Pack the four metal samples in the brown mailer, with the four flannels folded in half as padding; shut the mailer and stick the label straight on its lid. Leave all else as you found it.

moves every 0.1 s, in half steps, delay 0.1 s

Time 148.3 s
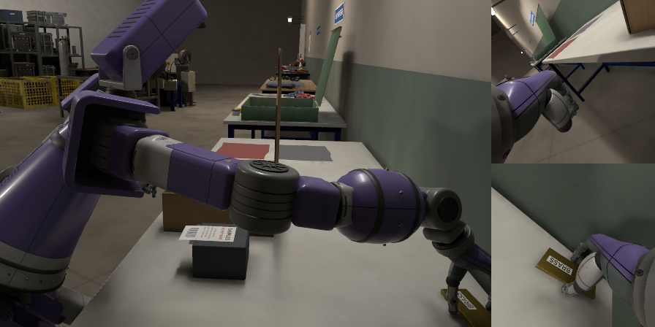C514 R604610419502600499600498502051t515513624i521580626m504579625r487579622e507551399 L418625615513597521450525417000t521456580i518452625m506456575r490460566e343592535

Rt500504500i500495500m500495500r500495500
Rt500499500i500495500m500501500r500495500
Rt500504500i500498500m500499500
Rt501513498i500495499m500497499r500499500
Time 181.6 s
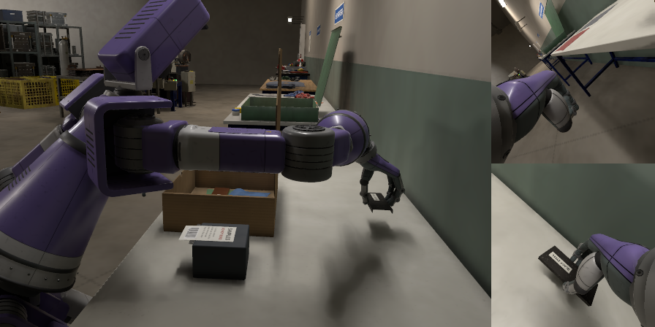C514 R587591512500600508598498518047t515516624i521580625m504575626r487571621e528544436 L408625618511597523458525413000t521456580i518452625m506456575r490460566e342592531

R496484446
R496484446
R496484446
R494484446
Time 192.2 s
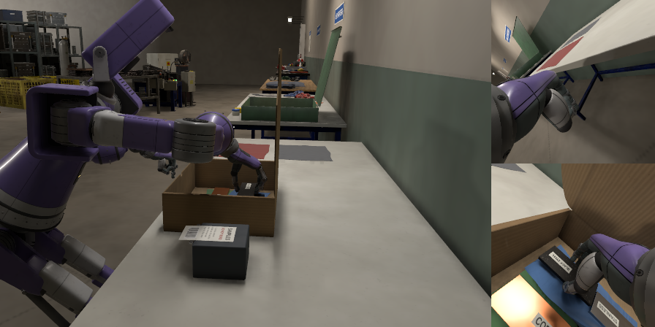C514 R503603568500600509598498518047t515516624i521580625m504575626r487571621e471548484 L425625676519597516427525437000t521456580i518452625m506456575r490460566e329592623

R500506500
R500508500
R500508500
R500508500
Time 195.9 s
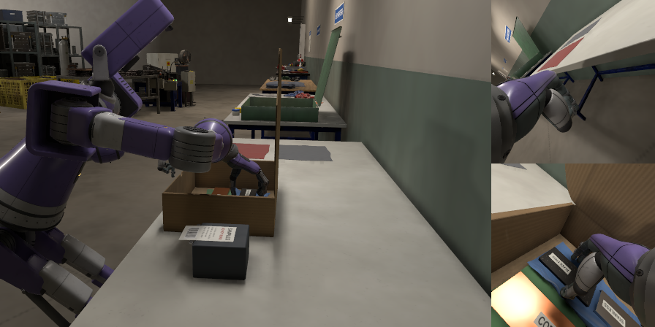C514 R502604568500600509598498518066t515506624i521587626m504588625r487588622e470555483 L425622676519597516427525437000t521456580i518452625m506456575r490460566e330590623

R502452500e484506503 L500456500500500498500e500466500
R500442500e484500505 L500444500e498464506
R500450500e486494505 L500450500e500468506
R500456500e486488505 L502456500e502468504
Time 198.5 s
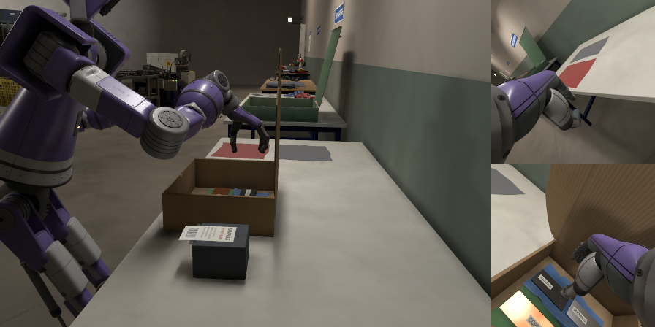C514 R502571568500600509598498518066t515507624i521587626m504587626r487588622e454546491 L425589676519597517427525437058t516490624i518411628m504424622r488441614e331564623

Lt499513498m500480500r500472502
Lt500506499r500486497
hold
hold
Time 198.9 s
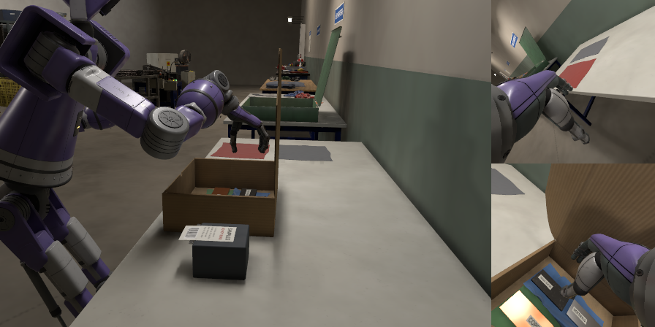C514 R502571568500600509598498518066t515507624i521587626m504587626r487588622e454546491 L425588676519597517427525437096t515512623i521395624m504395625r488396622e331563623

hold
R496498494t500505500i500496500m500495500r500495500 L518494499500504502500t500496501i500509501m500505500r500505500
R493496489498502498500i500495500 L538486497498508502500t500490501i500514501m500510500r500511500
R491494483496502496500t500505500m500495500r500495500 L556478494498512502500t500485501i500515501m500512500r500513500
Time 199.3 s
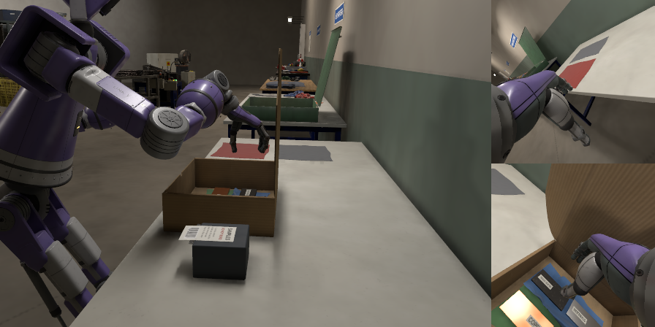C514 R502571568500600509598498518064t515507624i521586626m504587626r487587622e454546490 L426588676519597516426525438096t515512623i521397625m504395625r488394621e332564624

R488492479496502496500t500504500i500495500m500495500r500495500 L568474493498516504500t500486500i500513500m500512500r500513500
R486492477496502496500t500504500i500495500m500495500r500495500 L572472492498518504500t500487500i500513500m500512500r500513500
R486492475496502496500t500499500i499500500m500499500 L574472492498518502500t500487500i500511500m500512500r500513500
R488494475496502496500t500504500i500498500m500498500 L574472492496516502500t500493500i500505500m500512500r500511500
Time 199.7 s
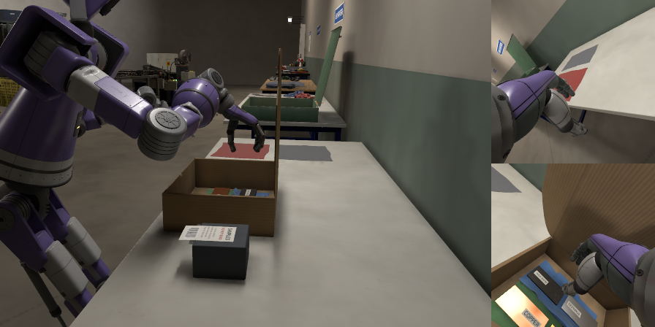C514 R499569562504600506599495516050t515514624i521579626m504579626r488579622e453546486 L442582675518598513418522447063t515493624i521418625m504412625r488413621e346564641

R488492477496502496500t500501500 L571472490496516504500t500495500i500503500m500505500r500505500
R488492475498502496500t500503500i500497500 L573472484498516502500t500497500m500505500r500503500
R488494475498502496500t500508499i500494499m500497499 L569474479498516502500t500498500i500502500m500501500
R488494471498502496500t500501500i500500499m500500499 L566474469498516502500t500493500i500505500m500502500
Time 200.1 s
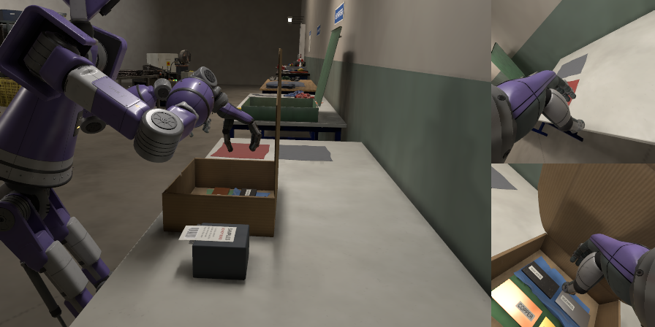C514 R497567557507600503599492515047t515515624i521577626m504578626r488578622e451546481 L458577671517598508412519457050t515486624i521422625m504421625r488421621e361560653

R490494471498500496500i500501500 L563476461498514502500t499500500i500501500
R492496469498502496500m500501500 L558478451500514502500t500494500i500502500m500503500
R492496469 L552480444500512502500t500501500i500497500m500501500
R494496468500502498500 L545484438498510500500t500501500
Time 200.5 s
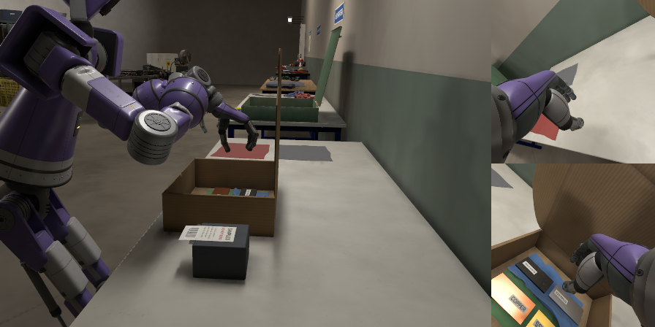C514 R495566550510599502599490514046t515517624i521577625m504578625r488578622e449546475 L471572662515599506407516467044t515482624i521425625m504423625r488422621e375558658

R494498468500502496500 L541486437498510500500m500499500
R494498470500502496500 L539486433498510500500
R494498470e488490469 L539486431498510500500
R496498472500502498500 L535488431500508500500
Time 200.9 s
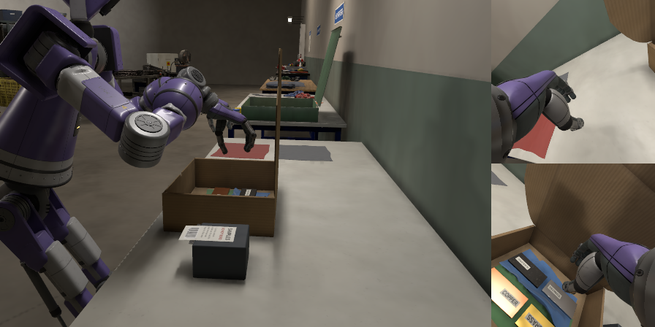C514 R493566543513599502598487512046t515516624i521577625m504578625r488578622e446545469 L480568648514599504405515474047t515484624i521422625m504422625r488422621e387558656

R496498474500502496500 L530490427500508502500
R494500478 L524492426498508500500
R494498480502500498500 L518492426498508500500
R497498484502500498500 L512492423500508500500
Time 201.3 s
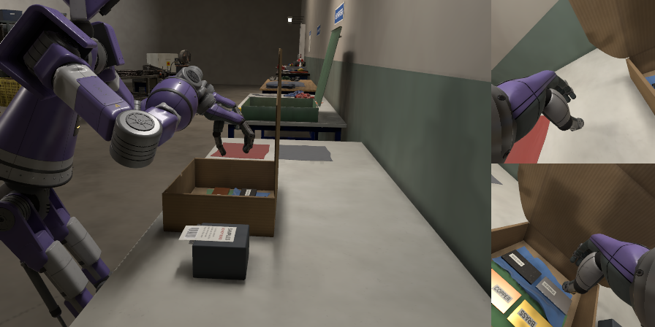C514 R492565538515599501598485511046t515516624i521577625m504578625r488578622e443544463 L486566632514599503403514479047t515484624i521422625m504422625r488422621e398561651

R497500486 L506494421500506498500
R497500492500500498500 L500498424500506498500
R498500496 L496500422500506498500
R498500496 L492500422500504498500
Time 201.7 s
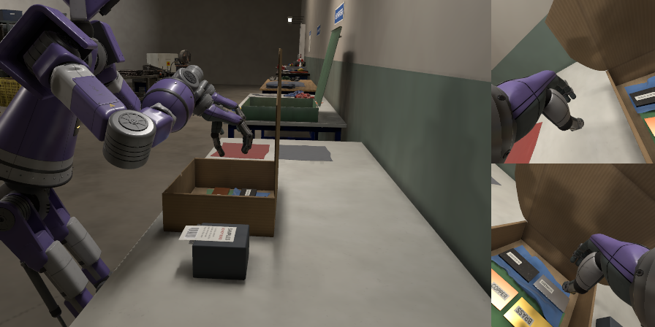C514 R492565536516599502598484511046t515516624i521577625m504578625r488578622e441544461 L487566617515599503402515484047t515484624i521422625m504422625r488422621e404563645

R498500496 L492500422500504498500
R498500496 L492498428500506498500
R498500498500500498500 L493500438
R498500500 L494500450500504500500
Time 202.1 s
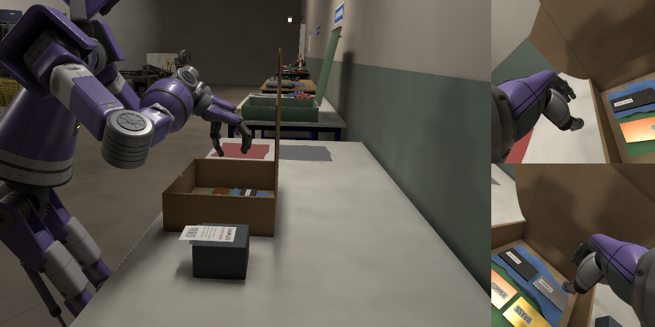C514 R491565535517599502598483511046t515516624i521577625m504578625r488578622e441543460 L486565598517599502402517488047t515484624i521422625m504422625r488422621e410567635

L495500464
L497500482
L500500494
hold
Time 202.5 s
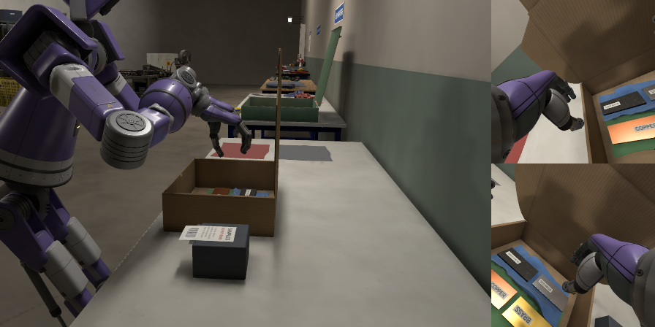C514 R491565535517598502598483511046t515516624i521577625m504578625r488578622e440544460 L485565592517599502402517489047t515484624i521422625m504422625r488422621e412568632

hold
hold
B500502500
B500503499
B500505499
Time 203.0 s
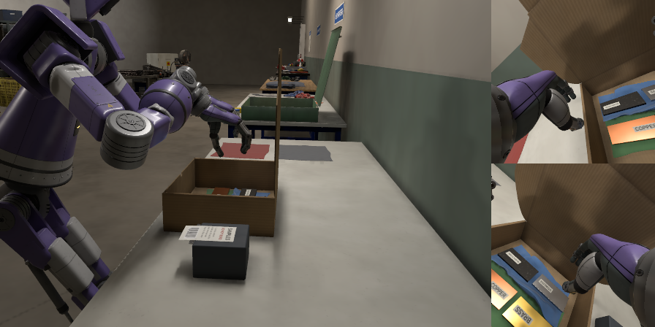C514 R491565535517598502598483511046t515516624i521577625m504578625r488578622e440544461 L485565592517599502402517489047t515484624i521422625m504422625r488422621e412568632

R500500500 B500507499
B500509499
B501510499
B501512498
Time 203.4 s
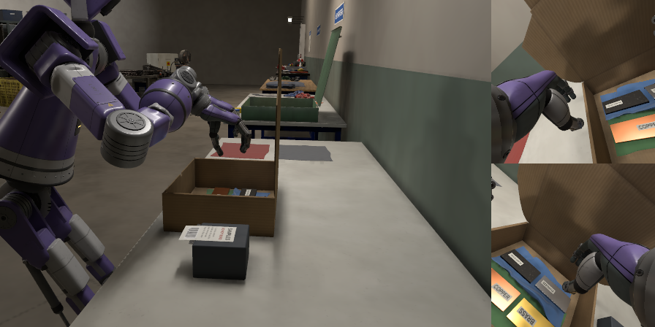C514 R491565538517598502598482511046t515516624i521577625m504578625r488578622e440544463 L485565595517599502402517489047t515484624i521422625m504422625r488422621e412568635

B500514498
B500516498
B500517498
B501518497
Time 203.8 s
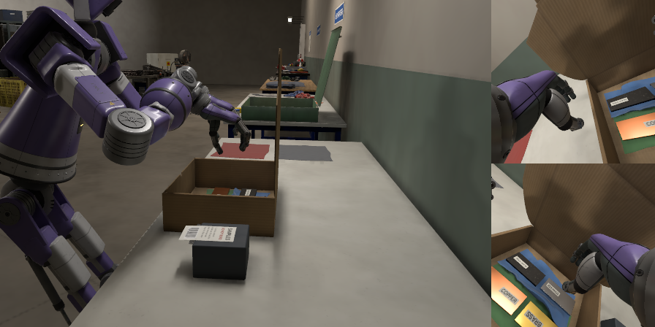C514 R490565545517598502598482510046t515516624i521577625m504578625r488578622e439544471 L484565602517599502402517490047t515484624i521422625m504422625r488422621e412568642

B501520497
B501522497
B501523496
B501524496
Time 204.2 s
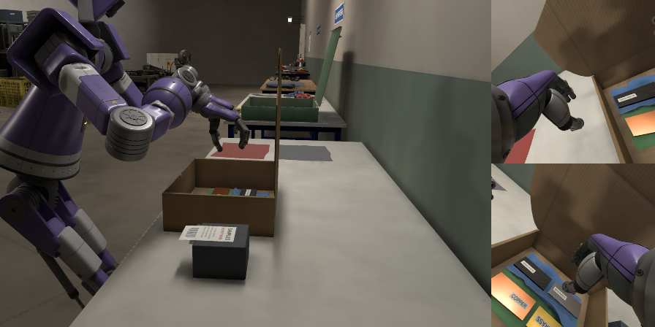C514 R489565552517598502598483509046t515516624i521577625m504578625r488578622e438544477 L484565609517599502402517491047t515484624i521422625m504422625r488422621e412568649

B500525496
B500527496
B501529496
B501529496
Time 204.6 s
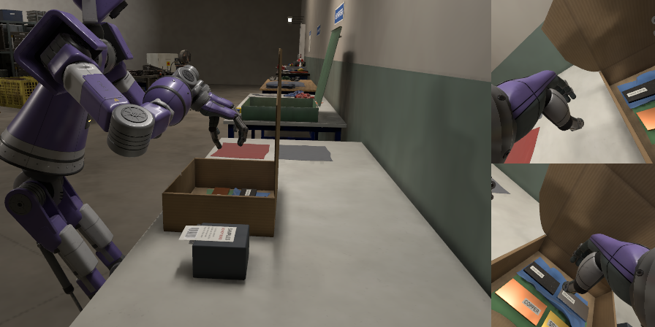C514 R488565561517598502598482508046t515516624i521577625m504578625r488578622e436544487 L484565619517599502402517492047t515484624i521422625m504422625r488422621e412568660

B501530496
R500500498 B501532495
B501534495
B501534495
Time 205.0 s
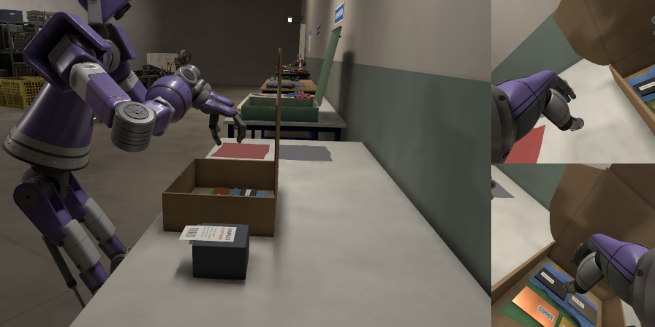C514 R487565573517598501598483507046t515516624i521577625m504578625r488578622e434544500 L484565631517599501402517493047t515484624i521422625m504422625r488422621e413568672

B501534495
B502536495
B502537494
B501537494
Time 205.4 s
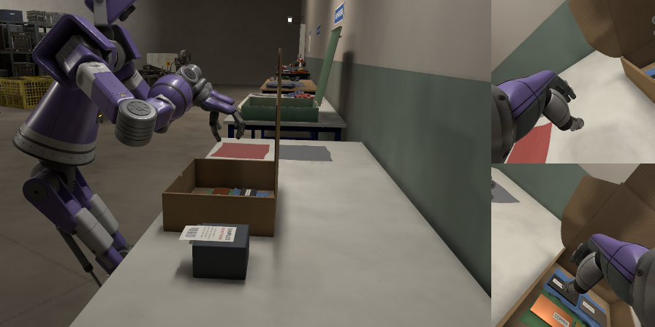C514 R487565589517598501598482505046t515516624i521577625m504578625r488578622e431544518 L484565646517599501402517495047t515484624i521422625m504422625r488422621e414568691

B501538494
B501538495
B501540494
B501539494
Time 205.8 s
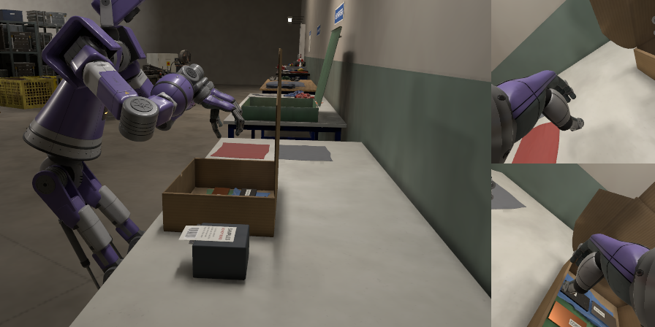C514 R486565602517598501598482503046t515516624i521577625m504578625r488578622e430544530 L484565659517599501401517497047t515484624i521422625m504422625r488422621e415568703

B502540494
B502540494
B501541494
B501540494
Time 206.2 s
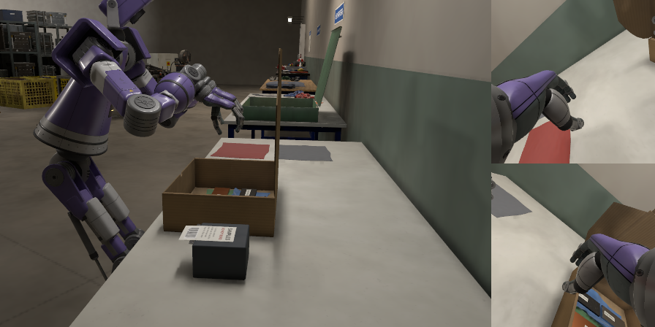C514 R486565617517598500598483502046t515516624i521577625m504578625r488578622e428544546 L485565675517599500401517498047t515484624i521422625m504422625r488422621e416568720

B501541494
B501541494
B501540494
B502540494
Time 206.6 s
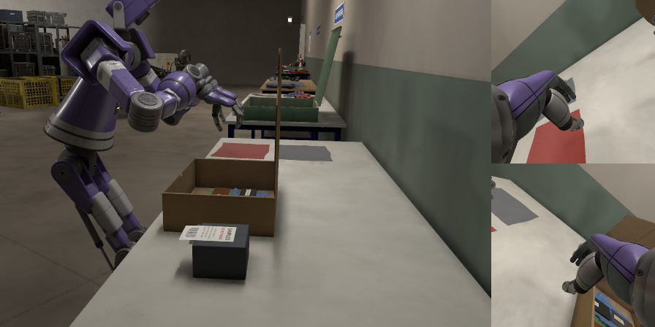C514 R485565633517598500598483500046t515516624i521577625m504578625r488578622e427544563 L486565691517599500401517500047t515484624i521422625m504422625r488422621e418568737

B502541494
B501541494
B501539495
B501538495
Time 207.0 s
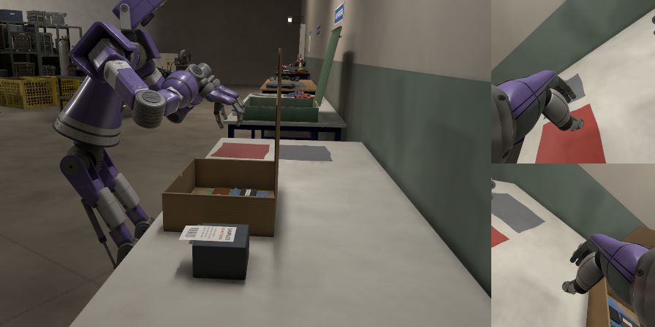C514 R486565649517598500598483498046t515516624i521577625m504578625r488578622e426544580 L487565706517599500401517502047t515484624i521422625m504422625r488422621e420568753

B501539494
B501538494
B502537495
B502537495
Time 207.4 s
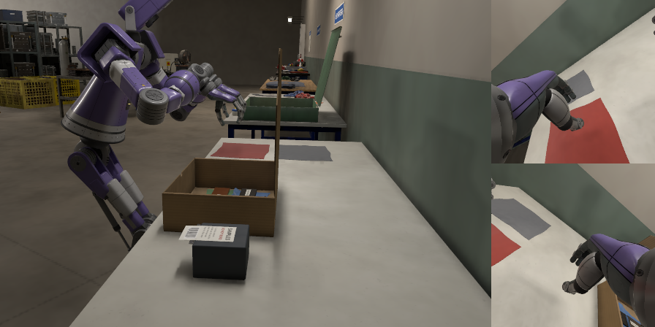C514 R486565664517598499598482496046t515516624i521577625m504578625r488578622e425544595 L488565721517599499401517504047t515484624i521422625m504422625r488422621e422568769

B501536494
B501534494
B501534495
B501533496
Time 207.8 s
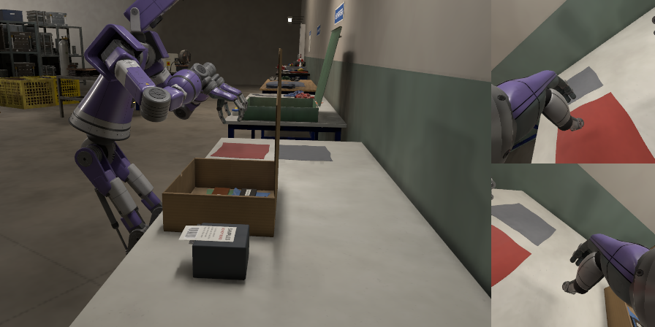C514 R487565677518598499598482495046t515516624i521577625m504578625r488578622e424544610 L490565734517599499402517505047t515484624i521422625m504422625r488422621e425568784

B501532496
B501531495
B501530495
B501528496
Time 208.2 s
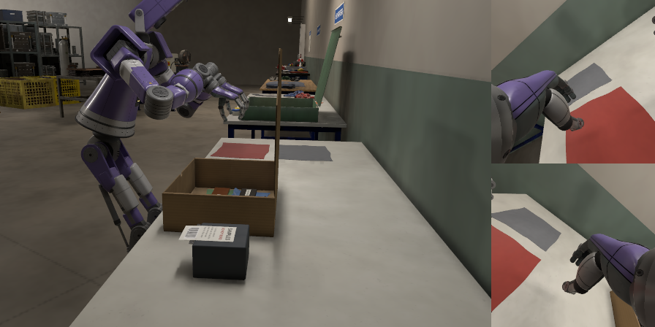C514 R487565689517598499598483493046t515516624i521577625m504578625r488578622e424544624 L492565747517599499402517507047t515484624i521422625m504422625r488422621e427568798

B501527496
B501526496
B501524496
B500523497
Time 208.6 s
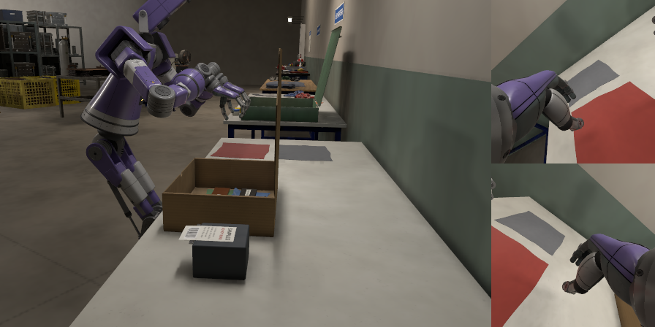C514 R488565701517598499598483492046t515516624i521577625m504578625r488578622e424544638 L493565758517599499402517508047t515484624i521422625m504422625r488422621e430568811

B500521497
B501520497
B501518497
B500517498
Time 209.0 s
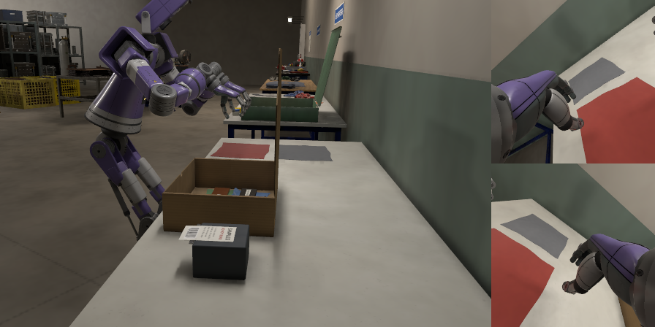C514 R489565709517598498598483491046t515516624i521577625m504578625r488578622e424544646 L495565766517599499402517509047t515484624i521422625m504422625r488422621e431568820

B500515498
B501513498
B501512498
B500511498
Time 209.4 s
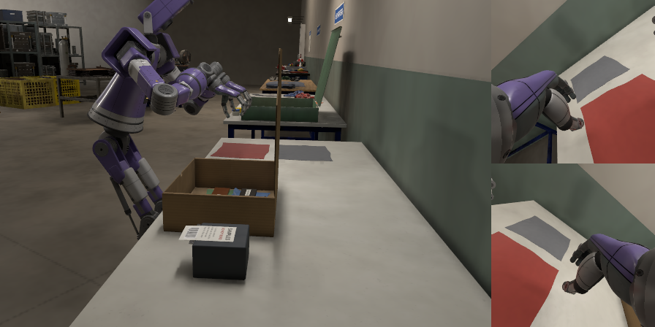C514 R489565713517598498598482491046t515516624i521577625m504578625r488578622e424544650 L495565771517599498402517509047t515484624i521422625m504422625r488422621e432568824

B500509499
B500506499
B500505499
B500503500
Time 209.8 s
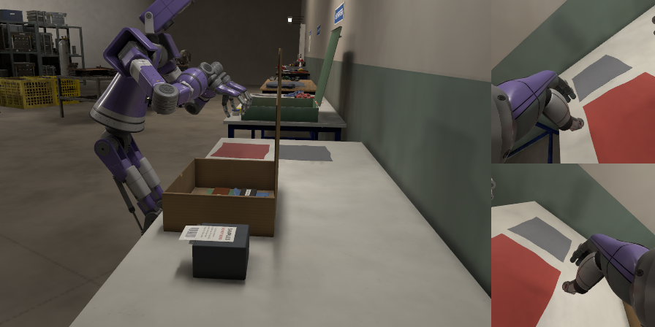C514 R490565716517598498598482490046t515516624i521577625m504578625r488578622e424544654 L496565774517599498402517510047t515484624i521422625m504422625r488422621e433568828

hold
hold
hold
R502514500500500502500 L502514500500500502500
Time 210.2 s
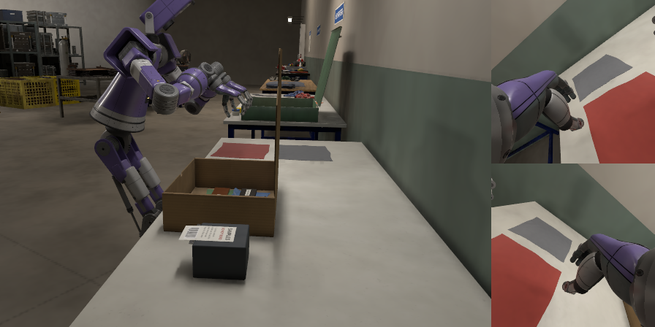C514 R490565717517598498598483490046t515516624i521577625m504578625r488578622e425544655 L496565774517599498402517510047t515484624i521422625m504422625r488422621e433568829

R504530502500502504500 L506530502500502504500
R504544502500502506500 L508544501500502504500
R506552502500502506500 L510552501500502506500
R506558500500502506500 L510558501500502506500
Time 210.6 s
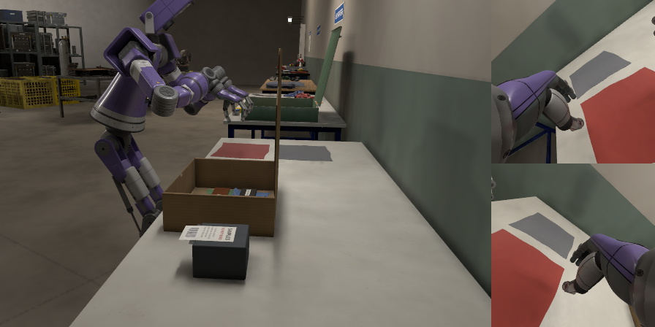C514 R491574717513599498598486489046t515516624i521577625m504578625r488578622e423547656 L497574774513599499401513511047t515484624i521422625m504422625r488422621e429569830

R506560500502502506500 L512558501500502506500
R508558499502502506500 L510558501500502506500
R508558501501502508500e497512508 L510558501500502506500
R506558502501502508500e499512510 L510560503500502506500
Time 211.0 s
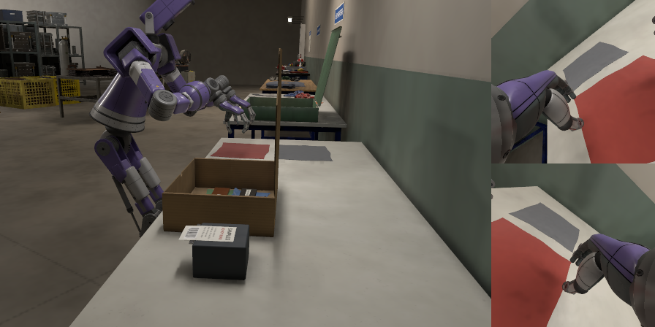C514 R492587717508600499599492487046t515516624i521577625m504578625r488578622e421550658 L500587774508600499401508513047t515484624i521422625m504422625r488422621e426571830

R506556502500502506500e495516510 L510556503500502506500
R504560500500502504500e495518512 L508558501500502506500
R504558500500502504500e495516510 L508556499500502504500
R504554502 L506554500
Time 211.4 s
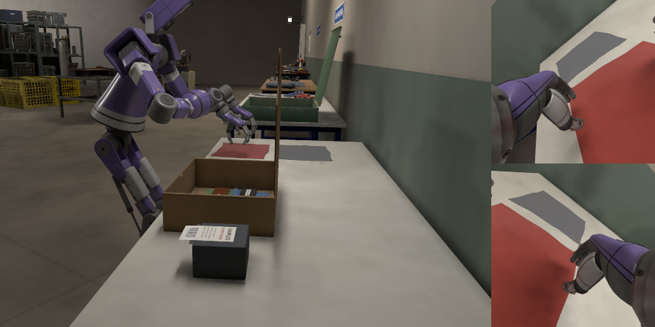C514 R493598717504600499599496486046t515516624i521577625m504578625r488578622e421553660 L501598775504600500401504514047t515484624i521422625m504422625r488422621e424572830

R504548502 L504548502
R502538500 L502538502
R500524500 L502526500
R500512500 L500514500
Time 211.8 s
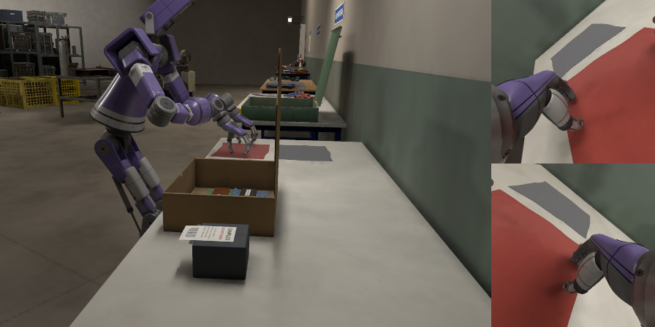C514 R494608717503600499599497486046t515516624i521577625m504578625r488578622e419556662 L502608775503600500401503514047t515484624i521422625m504422625r488422621e422573830

R500504502 L500504500
hold
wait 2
R500502498 L500502500
R500504498 L500504500
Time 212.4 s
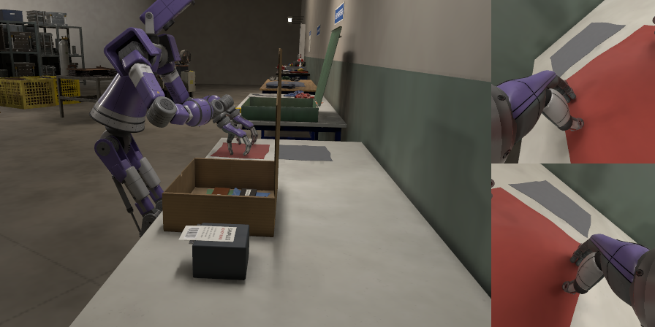C514 R493609718503600499599497486046t515516624i521577625m504578625r488578622e419557663 L502609775504600499401504514047t515484624i521422625m504422625r488422621e421573830

R500504500 L500504500
R500504500 L500504500
R500506500 L500506500
R500506500 L500506500
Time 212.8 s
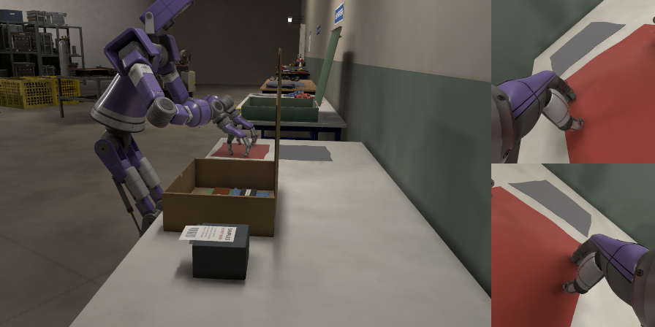C514 R494609718503600499599497486046t515516624i521577625m504578625r488578622e419557663 L502610775504600499401504514047t515484624i521422625m504422625r488422621e421574829

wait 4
Rt501499500 L500504500
R500504500
hold
hold
Rt500504500i500495500m500496500r500495500 Lt500495500i500505500m500505500r500505500
hold
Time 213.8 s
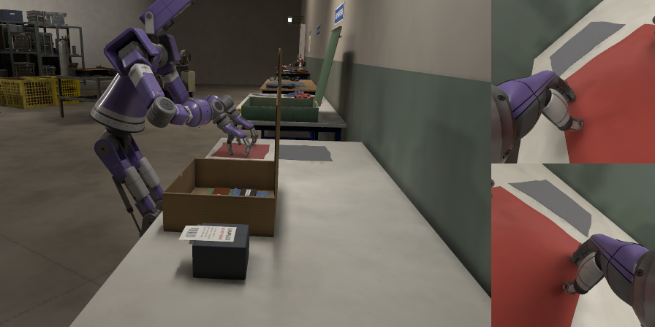C514 R494610718503600499599497486047t515516624i521577625m504578625r488578622e419557663 L502610775503600500401503514047t515484624i521422625m504422625r488422621e421574829

Rt500505500i500495500m500496500r500495500 Li500505500m500505500r500505500
Ri500495500m500496500r500495500 Lt501496500i500505500m500505500r500505500
Rt501504500i500495500m500496500r500495500 Lt501496500i500505500m500505500r500505500
Rt501504500i500495500m500496500r500495500 Li500505500m500505500r500504500
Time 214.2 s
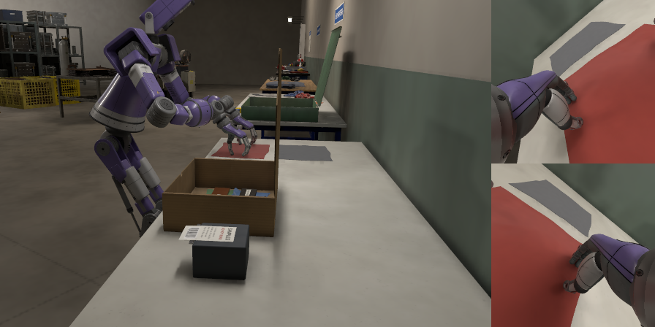C514 R493610718503600499599497486038t514519624i521571625m504573625r488572622e419557663 L502610775503600500401503514038t514481624i521428625m504428625r488428621e421574829

Rt501504500i500495500m500496500r500495500 Lt500496500i500505500m500505500r500504500
Rt500504500i500495500m500496500r500495500 Lt500495500i500505500m500505500r500504500
Rt500504500i500495500m500496500r500495500 Li500505500m500505500r500504500
Rt500504500i500495500m500496500r500495500 Lt500495500i500505500m500505500r500504500
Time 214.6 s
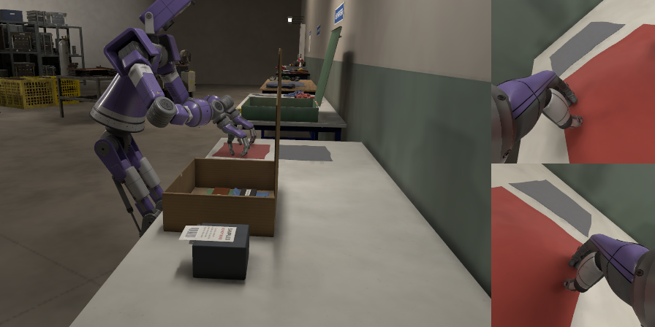C514 R493610718503600499599497486028t515523624i521564625m504567625r488565622e419557663 L502610775503600499401503514027t514478624i521435625m504435625r488434621e421574829

Rt500504500i500495500m500496500r500495500 Lt501495500i500505500m500505500r500504500
Rt500504500i500495500m500496500r500495500 Lt501495500i500505500m500505500r500504500
Rt500505500i500495500m500496500r500495500 Lt501494500i500505500m500505500r500504500
Rt500505500i500494500m500496500r500495500 Lt500494500i500505500m500505500r500504500
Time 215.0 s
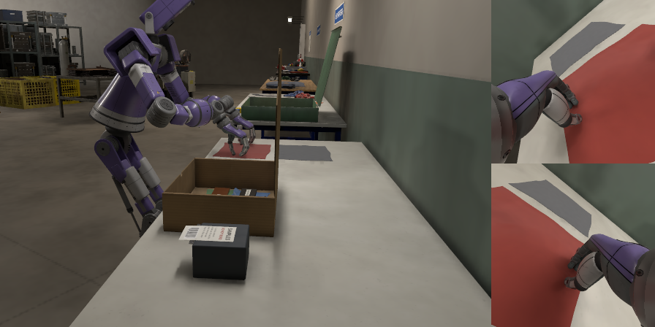C514 R493610718503600499599497486019t515527624i521558626m504562625r488559622e419557663 L502610775503600499401503514018t515474625i521441626m504441625r488439621e421574829

Rt500505500i500494500m500496500r500495500 Lt500494500i500505500m500505500r500505500
Rt500505500i500494499m500496500r500495500 Lt500494500i500506500m500505500r500505500
Rt500505500i500494499m500496500r500495500 Lt500493500i500506500m500505500r500505500
Rt500505500i500495499m500496500r500495500 Lt500493500i500506499m500505500r500505500
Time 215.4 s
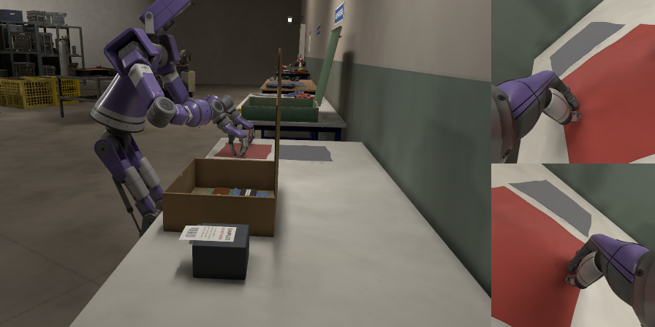C514 R493610718503600499599497486007t515532624i521551625m504557625r487553622e419557663 L502610775503600499401503514006t515468625i521447626m504448626r488444621e421574829

R500504498t500505500m500496500r500495500 Lt500493500i500505499m500505500r500505500
Rt500505500m500496500 Lt500493500r500505500
R502506498t500505500m500496500 Lt500492499r500505500
Rt500506500i500498499m500496500 Lt501491499
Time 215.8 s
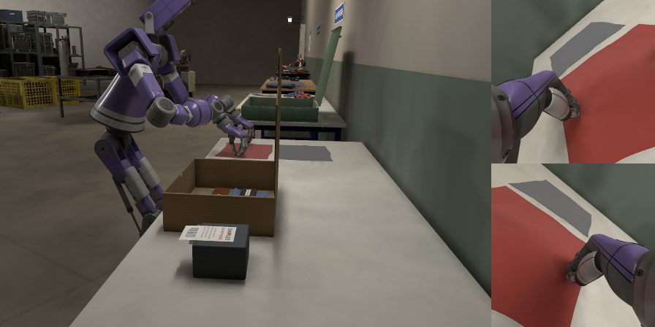C514 R493610718503600499599497486000t515537624i521548625m504553625r487548622e419557663 L502609775504600499401504514000t514463625i521452625m504453626r488450622e421574829

Rt501506500m500495500 Lt501491499
Rt501507499i500498499m500496500 Lt501493498i500501499m500502499
R500506498t501508499 Lt501489496i500505498m500503498
Rt501506499i499499500m500499500 Lt502482494i499510496m500505497
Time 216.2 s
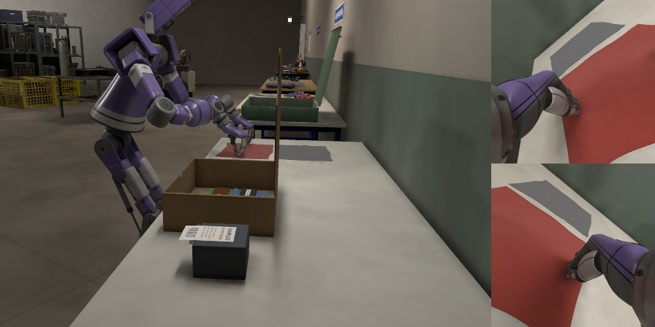C514 R494610718503600500599497486000t514540625i522550625m504548626r487547622e419557663 L502609775504600499401504514000t515460626i521450625m504452626r488453622e421574829

Rt501510496i499495498m500498498 Lt502480493i499511496m501505497
Rt502515494i499491497m500495498
Rt502517493i499489496m500495497
Rt502516494
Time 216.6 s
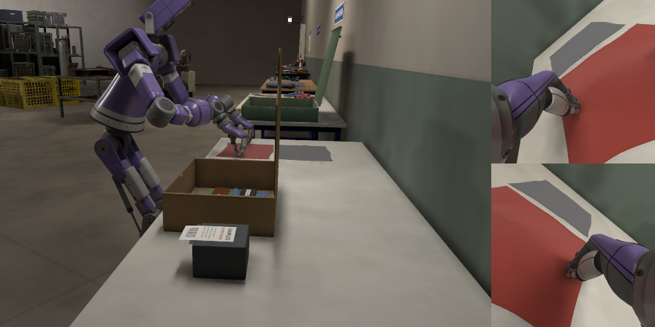C514 R494610718503600500599497486000t515542625i522551626m504548625r487547622e419557663 L502610775504600499401504514000t514457625i522450626m504453625r488453622e421574829

hold
R500500500m501496498 L502498500
R502488500500502502500 L504486500
R504480500 L506480500500502502500
